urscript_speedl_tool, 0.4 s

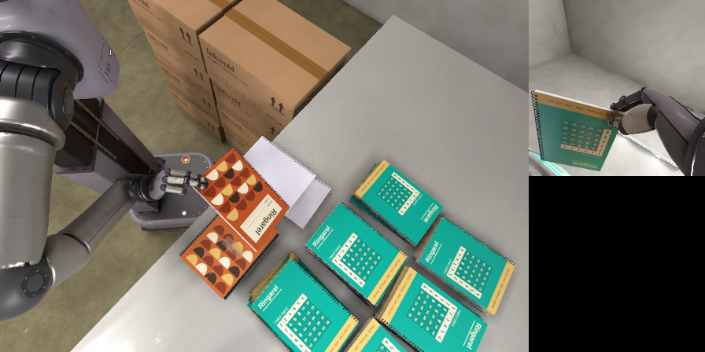R -122 540 173, 99 12 -12, 12 -99 -2, 0, tips 12 36 103, 21 47 106, 5 49 106, -8 36 47. Camera 1575, 2 94 34, 100 -3 0

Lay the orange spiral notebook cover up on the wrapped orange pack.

speedl(in_tool([-0.099, 0.006, -0.026, 0.06, 0.01, 0.00]), a=5)
rq_move(255)
set_thumb([0.000, 0.000, 0.000])
set_index([0.000, 0.000, 0.000])
set_middle([0.000, 0.000, 0.000])
set_ring([0.000, 0.000, 0.000])
